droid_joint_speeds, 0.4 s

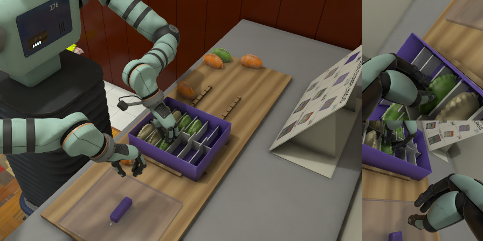R joints 78 70 -79 105 100 -44 11, 517 -182 127, 0 0 -100, 62 78 0, 15, tips 13 26 105, 18 53 106, 3 53 105. L joints 59 24 -56 100 61 -112 104, 498 8 72, -4 4 -100, -100 7 4, 4, tips 13 -31 105, 18 -49 105, 3 -47 106. Torso joints 245. Base. Camera 928 -603 842, -38 62 -68, 85 53 1

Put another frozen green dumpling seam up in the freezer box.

[0.00, 0.00, 0.00, 0.00, 0.00, 0.00, 0.00, 0.82, 0.000, 0.000, 0.000, 0.000, 0.000, 0.000, 0.000, 0.000, 0.000, 0.00, 0.00, 0.00, 0.00, 0.00, 0.00, 0.00, 0.82, 0.000, 0.012, 0.000, 0.000, -0.010, 0.000, 0.000, -0.010, 0.000, 0.000, 0.000, 0.000, 0.000]
